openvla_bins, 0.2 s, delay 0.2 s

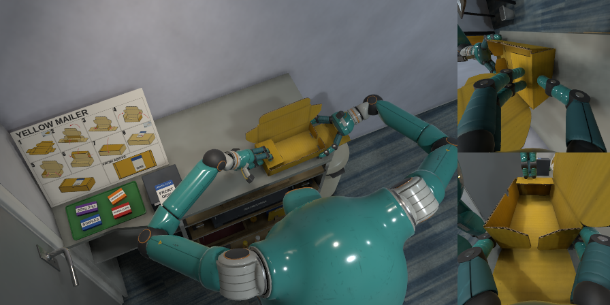R 298 -45 1667, -85 51 14, -42 -82 39, 112, tips 0 -64 146, 12 66 146, -12 64 147. L 116 26 1605, 68 0 73, -62 54 57, 18, tips 0 14 142, 12 -22 146, -12 -19 145. Base. Camera 2332, -4 -47 -88

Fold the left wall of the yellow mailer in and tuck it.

128 128 128 128 128 128 196 128 129 129 128 126 129 128 128 128 128 128 128 129 132 126 44 128 122 126 128 130 127 128 131 127 128 128 128
